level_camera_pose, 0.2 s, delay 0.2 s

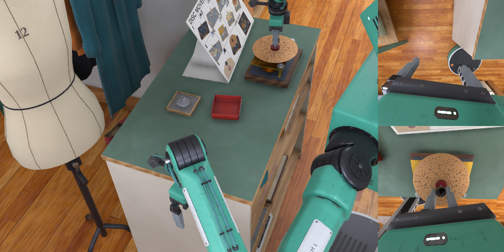R 234 1071 1403, 1 100 -1, 20 0 98, 25. L -73 985 634, 0 100 0, 57 0 82, 110. Base. Camera 1209, -6 73 68, 100 9 0
R558768601501600499520500598025 L482746408500600500557500582110 B500500500

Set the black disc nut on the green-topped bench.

R555766582501600500562500578000
